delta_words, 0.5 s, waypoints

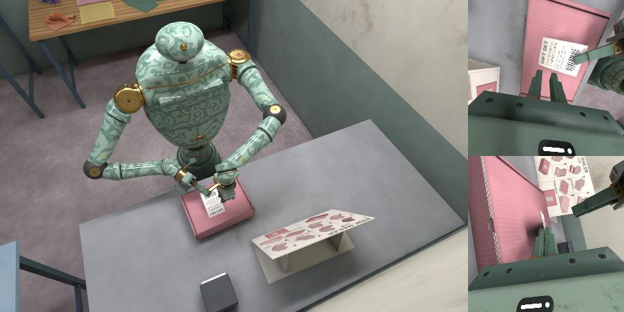R -109 1116 535, 83 30 -47, 14 -93 -34, 0. L -40 1058 485, -11 99 -5, -41 0 91, 16. Base. Camera 2039, 1 84 55, 100 -1 0

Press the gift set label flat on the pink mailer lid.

R left 3 down 18 away 6 tipaway 0 open 2 L left 19 down 34 near 11 tipaway 1 tipright 3 close 4
